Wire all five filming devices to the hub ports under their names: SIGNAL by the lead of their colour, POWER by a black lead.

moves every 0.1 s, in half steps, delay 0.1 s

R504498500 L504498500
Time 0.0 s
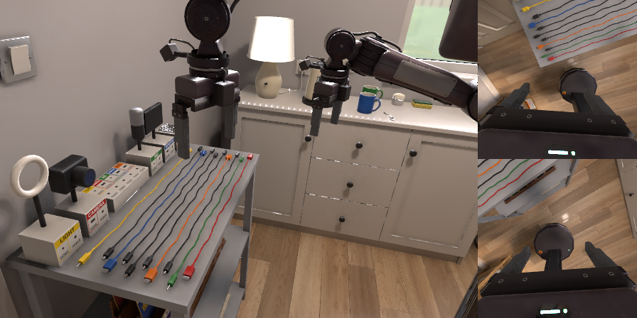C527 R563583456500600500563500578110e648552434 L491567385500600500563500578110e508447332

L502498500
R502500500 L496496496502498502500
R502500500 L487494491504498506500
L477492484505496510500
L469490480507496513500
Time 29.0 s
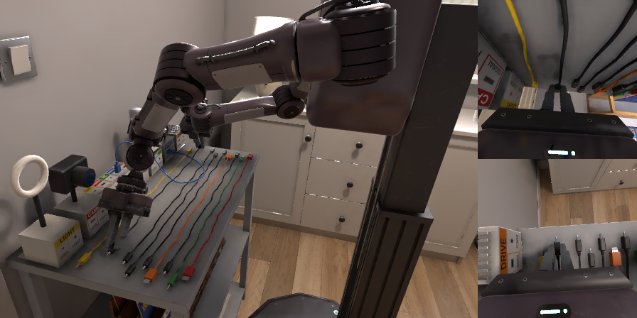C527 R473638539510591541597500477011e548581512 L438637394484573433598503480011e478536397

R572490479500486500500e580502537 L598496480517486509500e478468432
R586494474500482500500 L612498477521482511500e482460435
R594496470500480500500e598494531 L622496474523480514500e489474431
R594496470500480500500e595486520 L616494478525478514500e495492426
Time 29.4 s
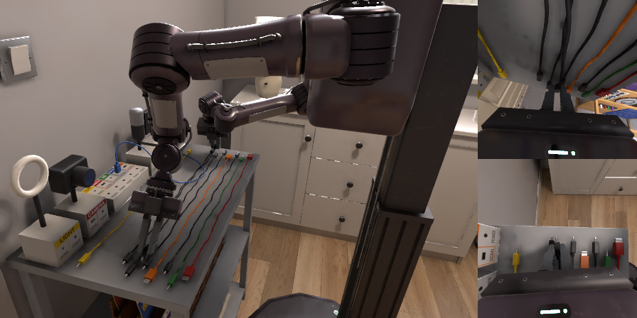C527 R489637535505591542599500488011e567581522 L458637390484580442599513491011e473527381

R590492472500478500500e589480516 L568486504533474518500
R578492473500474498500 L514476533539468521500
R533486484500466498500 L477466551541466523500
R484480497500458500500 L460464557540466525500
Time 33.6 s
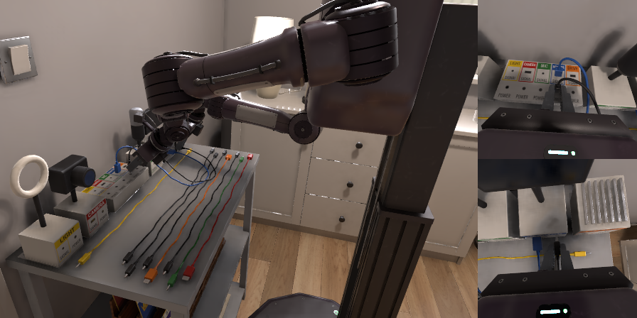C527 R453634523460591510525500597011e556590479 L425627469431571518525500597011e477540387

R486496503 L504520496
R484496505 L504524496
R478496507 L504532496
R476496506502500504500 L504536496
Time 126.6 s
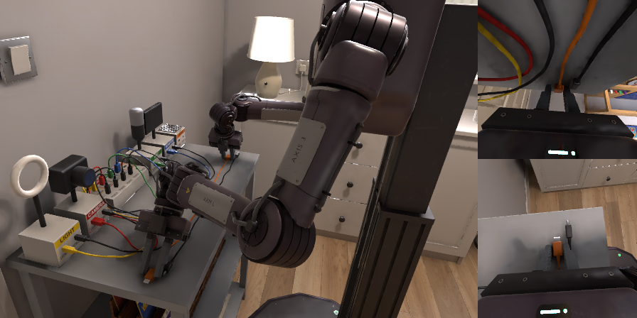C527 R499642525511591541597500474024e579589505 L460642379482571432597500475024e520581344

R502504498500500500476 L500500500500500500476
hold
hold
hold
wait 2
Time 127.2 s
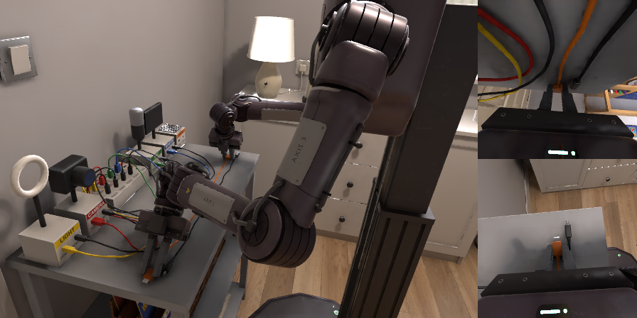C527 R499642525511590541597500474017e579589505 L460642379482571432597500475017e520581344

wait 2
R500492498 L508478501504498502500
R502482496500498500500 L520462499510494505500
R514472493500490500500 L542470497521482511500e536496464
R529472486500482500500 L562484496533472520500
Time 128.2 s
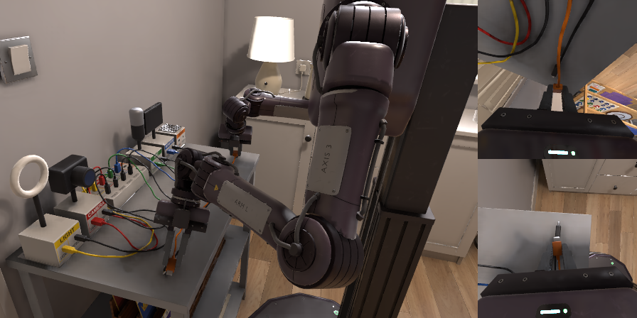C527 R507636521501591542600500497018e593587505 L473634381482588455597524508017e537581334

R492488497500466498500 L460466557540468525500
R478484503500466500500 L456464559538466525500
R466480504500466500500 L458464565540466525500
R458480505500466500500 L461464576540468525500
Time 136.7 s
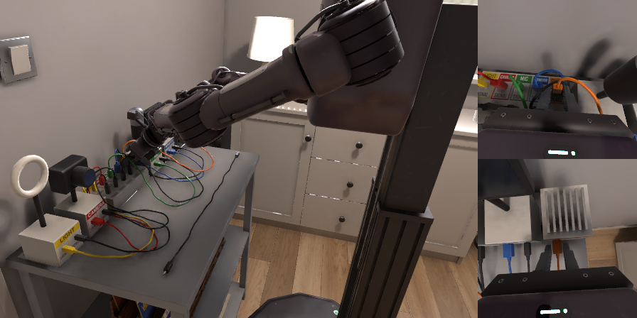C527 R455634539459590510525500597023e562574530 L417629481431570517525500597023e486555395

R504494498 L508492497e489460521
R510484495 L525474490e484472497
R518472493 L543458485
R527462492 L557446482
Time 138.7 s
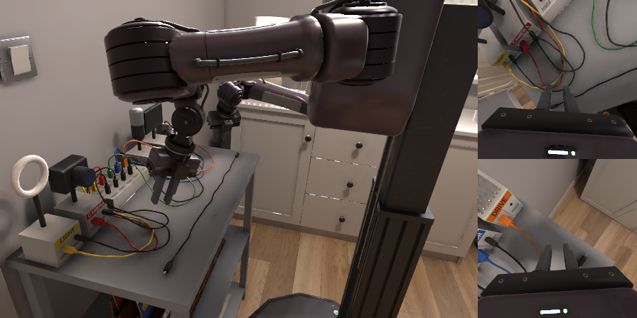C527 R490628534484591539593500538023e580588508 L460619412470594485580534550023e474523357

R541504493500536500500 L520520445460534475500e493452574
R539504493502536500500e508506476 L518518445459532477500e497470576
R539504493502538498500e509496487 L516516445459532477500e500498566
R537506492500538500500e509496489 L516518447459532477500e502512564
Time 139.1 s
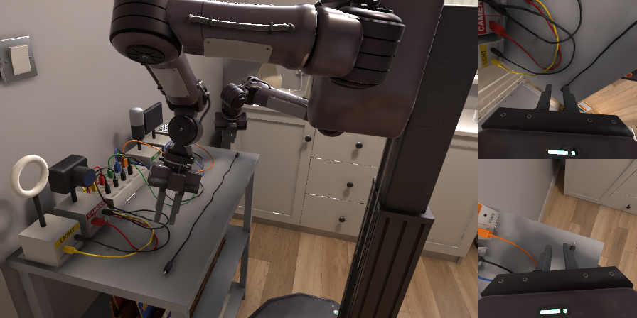C527 R499629533495591542599500510023e582591500 L465624399480590462594528517023e472513371

R535514492500534500500 L517524449459532477500e505516573
R526516494500528500500 L513524453461532477500e509526573
R520518495500524500500 L511528461465528480500
R512520497500518500500 L508530474475522484500
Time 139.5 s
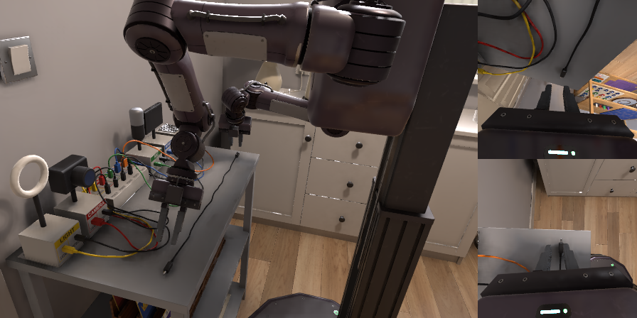C527 R506632532507591542599500484023e585590497 L468629388483578440599511487023e473516386

R506516498500510500500 L505526486485514491500
R502506498 L502514494492506497500
L502502498
hold
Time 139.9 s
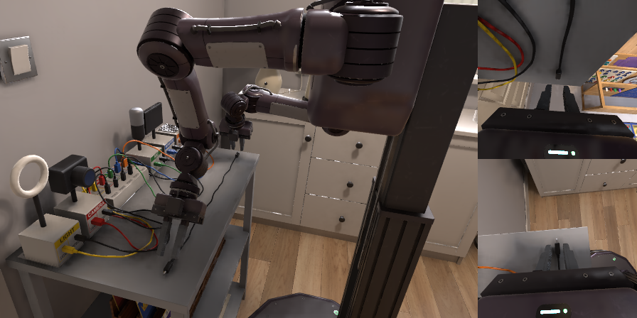C527 R507635531510591541597500475023e586590499 L468634385482571432597500475023e475524393

R502498498
hold
hold
L500500498
hold
L502500498
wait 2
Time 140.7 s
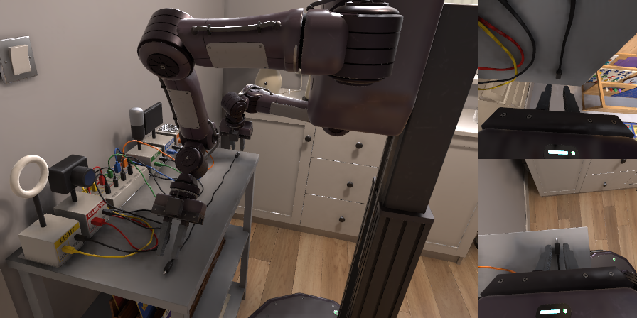C527 R507636531510591541597500475023e586590499 L468634385482571432597500475023e475524393

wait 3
R500508496 L502512498
R498518496 L502524498
R500522498 L500526498
R500524498 L500524500
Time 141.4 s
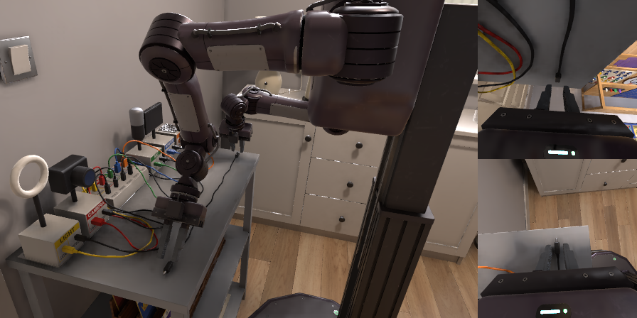C527 R507638531510591541597500475023e586589501 L469637385482571432597500475023e476526394

R502522498 L502522498
R502516498 L502518498
R502508498
L502502498
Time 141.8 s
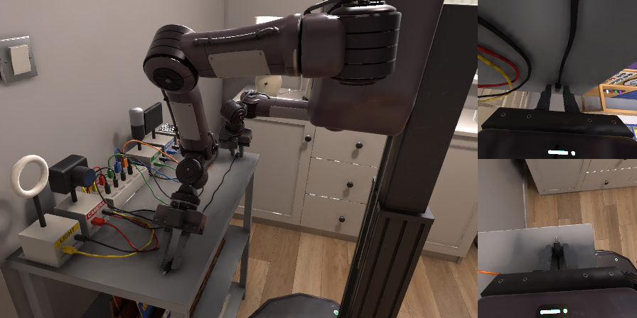C527 R507642531510591541597500475023e586588505 L468642385482570431597500475023e477530395

hold
hold
R502504498500500500477 L502502498500500500477
hold
hold
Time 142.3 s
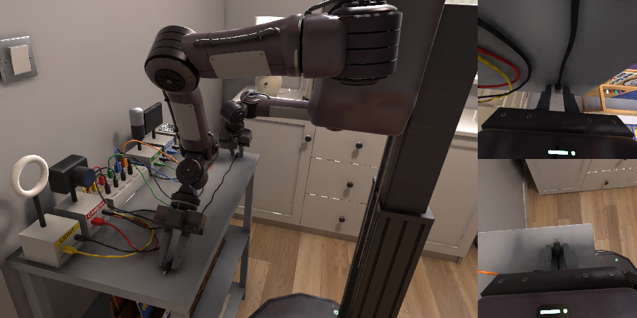C527 R507642531510590541597500475023e586588505 L468642385482570431597500475023e477531395

hold
hold
hold
hold
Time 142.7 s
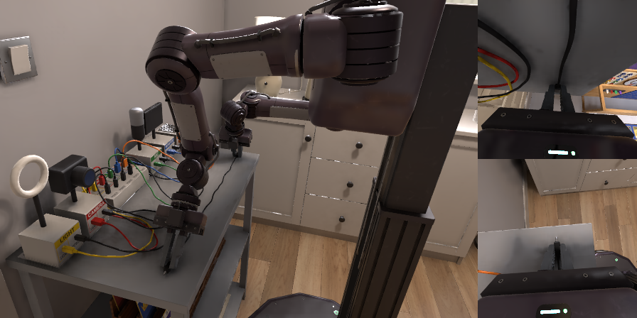C527 R507642531510591541597500475011e586588505 L469642385482570431597500475011e477531396

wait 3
R500490498 L500482504506498500500
R498476498500498500500 L497462510512492505500
R490466497500486500500 L495458520521482513500
R484466495500474500500 L494468530533472520500e485450455
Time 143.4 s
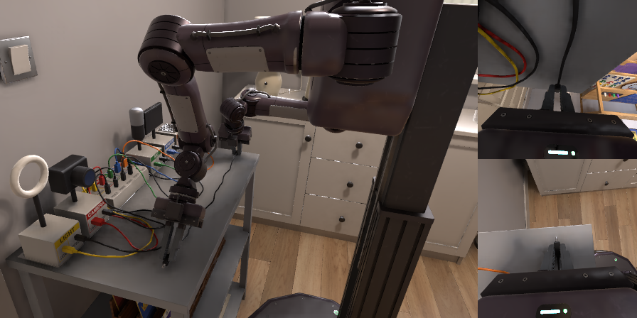C527 R506639531510591541597500477011e586589503 L468637387483574435598505479011e475526393

R480472499500466500500 L490474535539468523500
R476478500500462500500 L486474537541466523500
R476482500500460500500 L486474537541466523500
R476482498500460502500 L485474539541468523500
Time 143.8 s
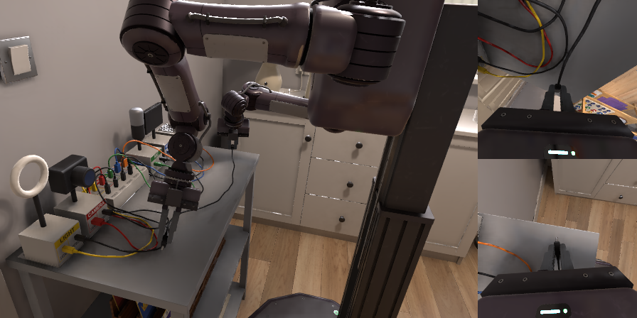C527 R501634531498591542600500504011e585589503 L465631395482587455597524508011e473516380

R476482498500460502500 L485476541541468523500
R476482500500460500500 L485474545541466523500e502496440
R476482502500462500500e482494523 L485474551541468523500e504508442
R476484502500462500500e486496523 L482476557540468525500
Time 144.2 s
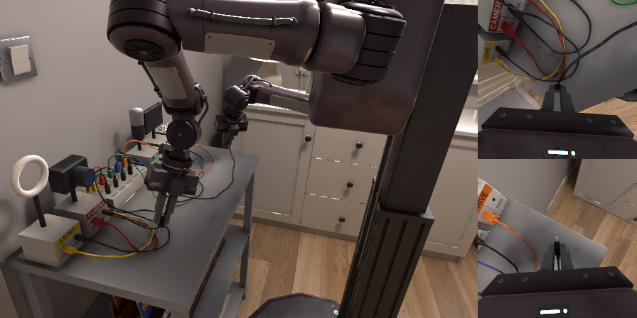C527 R495630531484591539592500538011e585586509 L461624407473594481583533545011e473512363

R476488506500462500500e496492528 L481476569540468525500
R473488508500460500500 L482474583541468523500
R475488510500460500500 L483476599539468523500
R475490512500460502500 L483480613539470523500
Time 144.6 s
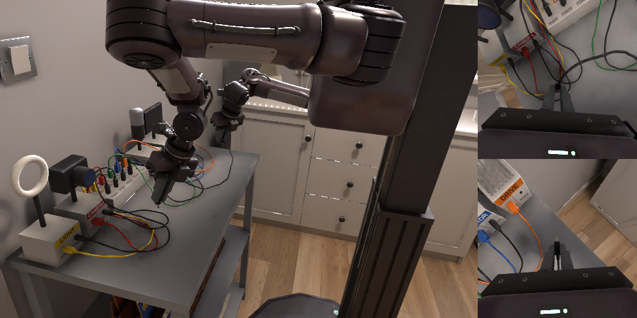C527 R489627532474591534579500562011e584585514 L456620422460592498564530570011e473514362

R475494516498460502500 L482482621537472520500e496524568
R475496520500462500500 L482482623535472520500e501544572
R472498522500462500500 L484480623535472520500e508576561
R472500524500460500500e489470539 L480482619533474520500e517592553
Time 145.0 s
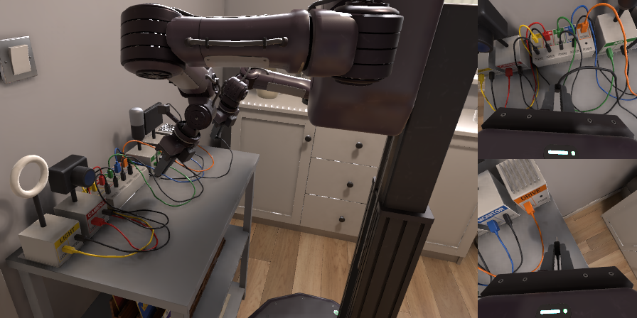C527 R483627537465591524557500582011e584578526 L452616450444582511542516589011e472521376

R468502526500460502500 L467488608531476518500e523586548
R464506528500462502500 L454502593525480516500e523570542
R456516523500472500500 L448530559515490509500e520550525
R451522521500482500500 L446556527506498504500e513526517
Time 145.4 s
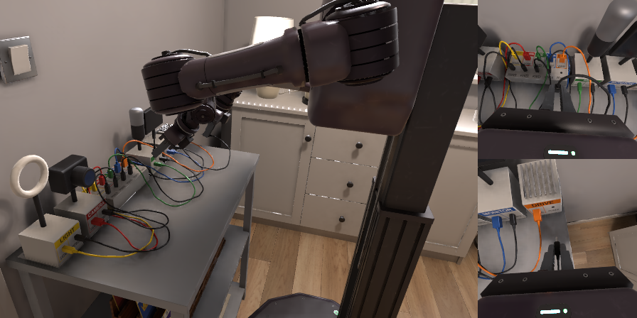C527 R475628543460591512530500595011e581572533 L443615473433572516525501597011e477539387

R451522513 L447554513
R457516509 L451538515
R468508506 L457520515
R478502505 L463504512
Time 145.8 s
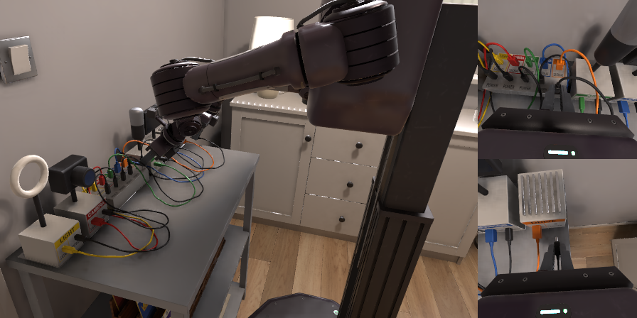C527 R464633546459591510525501597011e571572533 L432626477432571517524500597011e479543392

R488498501 L480498505
L494498500
hold
hold
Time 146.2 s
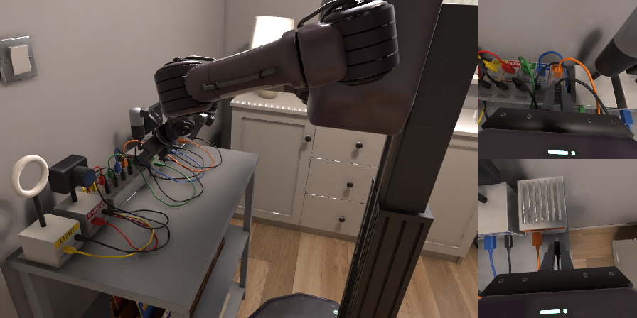C527 R462634547459591510525501597011e568573532 L427626479432571517525500597011e480543395

hold
hold
R502498498
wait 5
R494498500 L500498496
R488496503 L500498494
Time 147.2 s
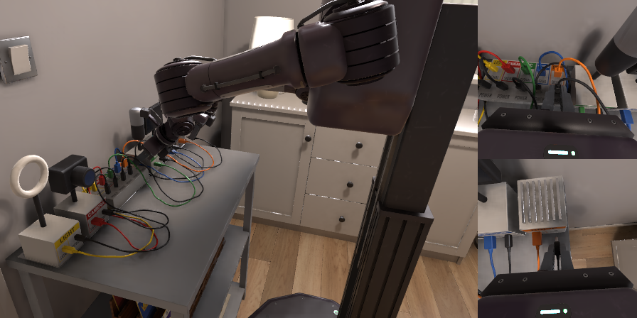C527 R462634547459591510525501597011e568573532 L427626479432571517525500597011e480543395

R486496503 L500502494
R488498501 L502508496
R488498501 L502514498
R486496503 L500518496
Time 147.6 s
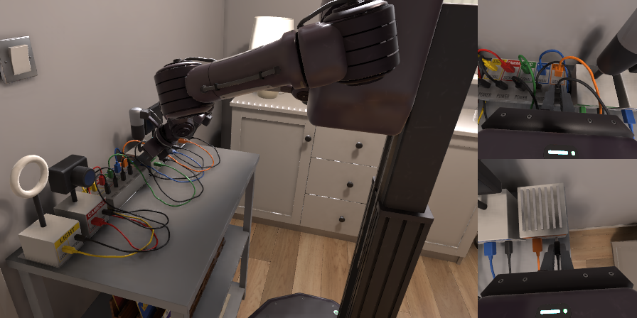C527 R459634548459591510525501597011e564572532 L428627478432571517525500597011e480543394

R482496505 L500524496
R478496505502500502500 L500530498e509508517
R476496506 L500530498
R476496506 L500532498
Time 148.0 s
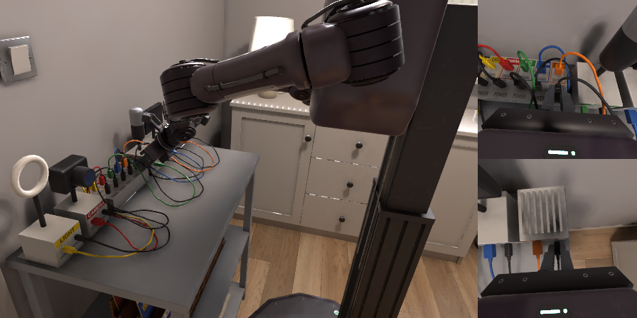C527 R457634548461591510525500597011e561572532 L428629478430569518525500597011e481544396

R480496505
R484496503 L500530498
R496496500 L500514498
R506496496 L500498498
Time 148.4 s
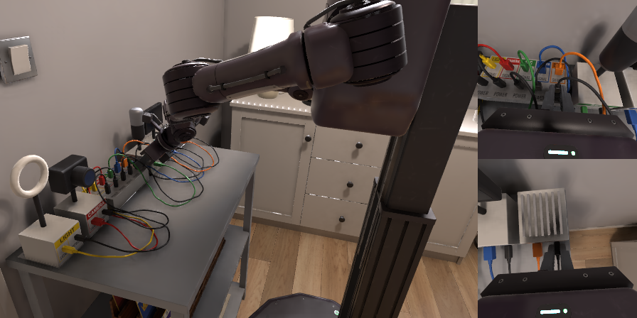C527 R457634549460591510525500597011e559572531 L428629478430569518524500597011e481545396

R510496497 L500494496
hold
L498494496
hold
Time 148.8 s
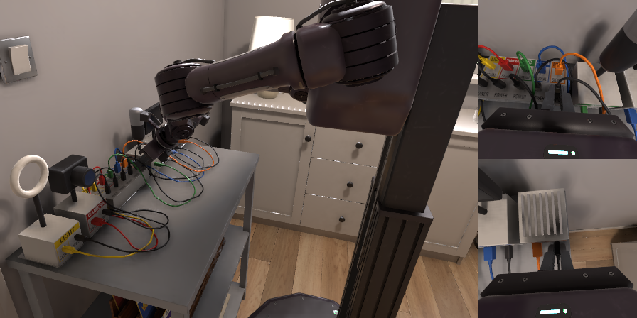C527 R457634549459590510525500597011e563573532 L428629478433572517525500597011e480544395

R508496497500500500510 L498494496500500502510
R508496497500500498507 L498494496500500502507
hold
hold
R502496496 L504496498
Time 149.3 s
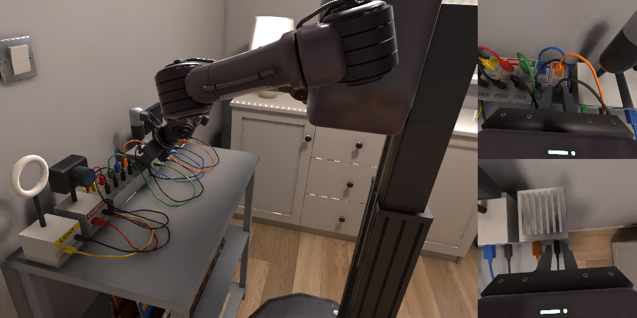C527 R457634549459591510525500597021e563572532 L427628478432571517525501597021e480544395

R506490496 L518484495
R512482495 L535466490
R522470493 L549450483e488488475
R527460490502500502500 L560440478e490490475
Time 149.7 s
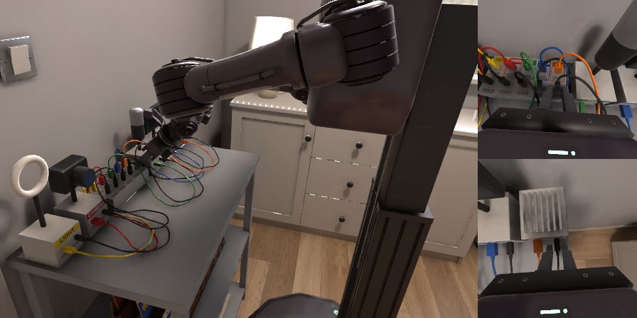C527 R459632548459591510525500597018e564572532 L431625478432571517525501597018e479543392

R529460480502500506500 L564438468
R530462466501500508500 L563444454e501530450
R531466454503500512500 L545462423e507540422
R530472446505500516500 L525484393e507530396
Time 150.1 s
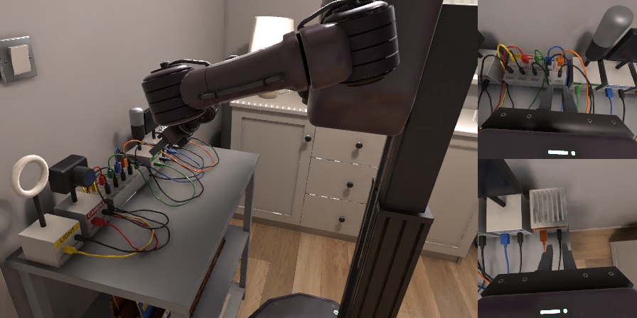C527 R465623544456589511525500597018e572573533 L445612471432571518526500597018e478545383

R530474440505500518500 L514498381e506506386
R530474440505500518500 L510504378e506482386
R530476440505500518500 L508504380e509462388
R530476444505500518500 L510504382e517448389
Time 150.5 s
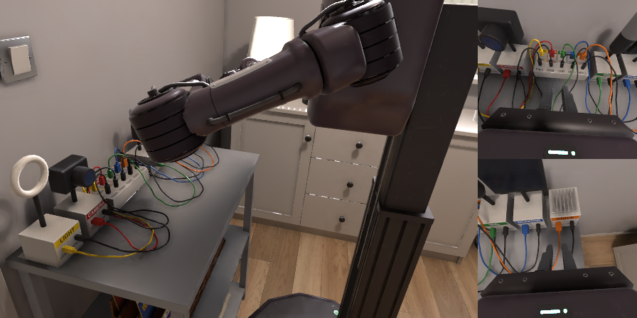C527 R472618531444582514525500597018e587572532 L449610446432571518525500597018e480546358

R525478452505500516500 L510504386500498498500e523440393
R521482459503500514500 L509504394
R516488471501500510500 L505502418
R511492483502500506500 L504500444
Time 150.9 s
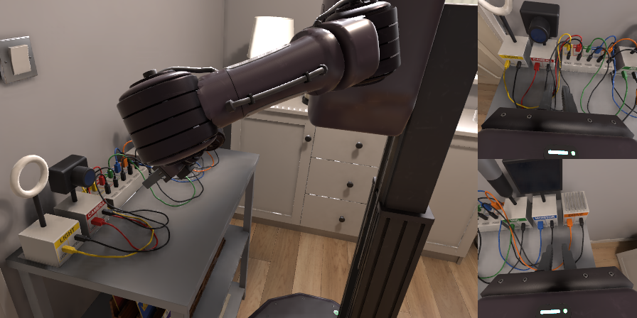C527 R477613521435574517525500597018e599568532 L451611421432572517525500597018e485534334

R505496492 L502500472
R502498498
L502500500
hold
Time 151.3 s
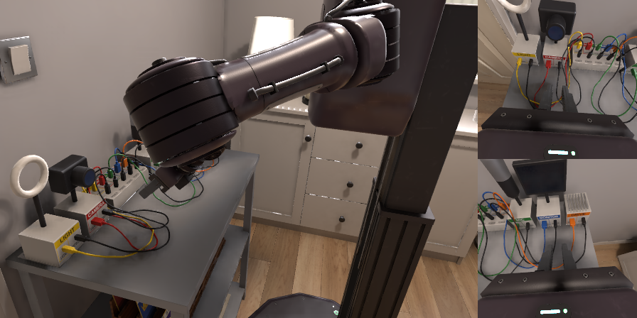C527 R478612518433572517525500597018e602566533 L451611414432572517525500597018e490530327

hold
hold
hold
hold
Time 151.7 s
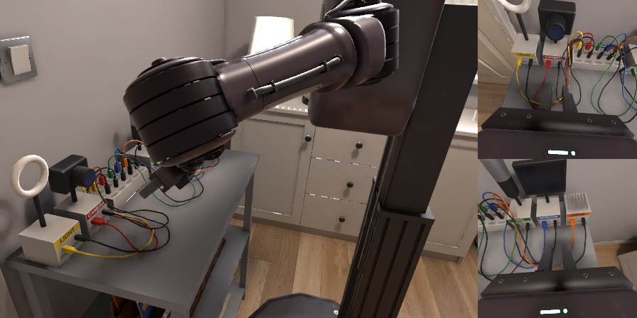C527 R479612518433572517525500597018e602566533 L451611414432572517525500597018e490530327

hold
hold
hold
hold
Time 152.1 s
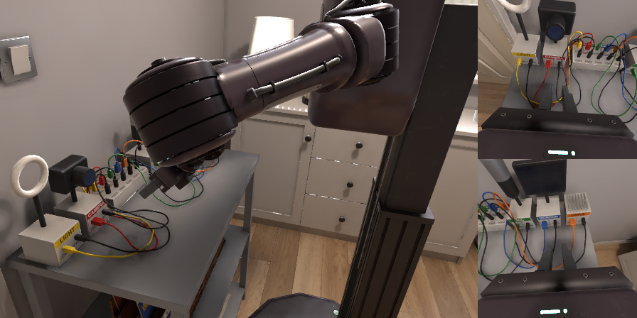C527 R478612518433572517525500597018e602566533 L451611414432572517525500597018e490530327

done
